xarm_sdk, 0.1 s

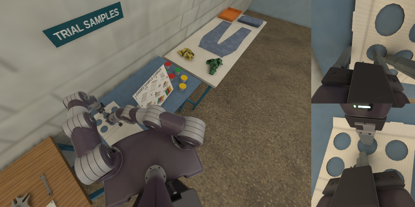R 451 290 21, 42 50 -75, 77 -64 0, 0. L 529 332 24, 3 2 -100, -86 -50 -3, 69. Base. Camera 5 -18 919, 45 -14 -88, -30 -95 0
right.set_servo_cartesian([450.6, 290.1, 20.7, 179.8, -41.2, 50.3])
right.set_gripper_position(0)
left.set_servo_cartesian([528.5, 331.6, 23.7, -178.1, 0.1, -59.8])
left.set_gripper_position(623)
base.move(0.0, 0.0, 0.0)

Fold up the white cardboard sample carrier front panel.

right.set_servo_cartesian([452.7, 290.5, 10.9, 179.7, -41.2, 50.4])
left.set_servo_cartesian([520.2, 327.6, 26.1, -180.2, 0.2, -59.7])
left.set_gripper_position(597)
base.move(0.1, 0.2, 0.0)
